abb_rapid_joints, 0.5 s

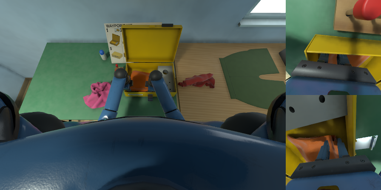R joints -22 2 99 3 -94 -64, 444 -53 40, 9 9 -99, -99 6 -8, 28. L joints -14 2 99 5 -96 -79, 453 106 40, 7 -10 -99, 100 -6 8, 28. Torso joints 714. Base. Head 0 69. Camera 86 0 834, 36 0 -93, 0 -100 0
T_ROB_R: MoveAbsJ [-22.5,2.5,98.5,3.0,-94.2,-64.0], vmax, fine, tool0;
T_ROB_R: g_MoveTo 28.5;
T_ROB_L: MoveAbsJ [-13.6,1.8,99.3,4.9,-95.7,-79.2], vmax, fine, tool0;
T_ROB_L: g_MoveTo 27.6;
Set_torso [714.3];
Set_base [0.0,0.0,0.0];
Set_head [0.1,68.8];

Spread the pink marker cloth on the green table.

T_ROB_R: MoveAbsJ [-22.2,4.5,110.2,3.2,-105.3,-65.2], vmax, fine, tool0;
T_ROB_L: MoveAbsJ [-13.2,3.5,111.3,5.2,-106.3,-78.6], vmax, fine, tool0;
Set_base [0.1,-0.1,0.0];
